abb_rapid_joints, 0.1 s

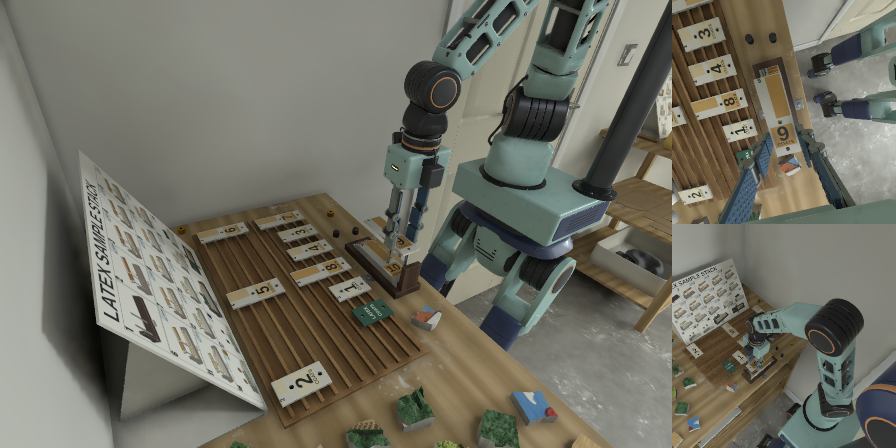R joints -44 17 -44 130 18 39 79, 379 25 119, 0 -1 -100, -100 1 0, 41. Torso joints 397. Base. Camera 832 460 533, -47 -69 -55, -85 52 7
MoveAbsJ [-44.2,16.5,-43.8,130.2,17.5,39.3,78.5], vmax, fine, tool0;
g_MoveTo 40.8;
Set_torso [397.1];
Set_base [0.0,0.0,0.0];

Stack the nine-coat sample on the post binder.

MoveAbsJ [-42.9,18.0,-42.6,130.6,19.5,37.7,76.8], vmax, fine, tool0;
g_MoveTo 32.0;
Set_base [-0.1,0.2,0.0];
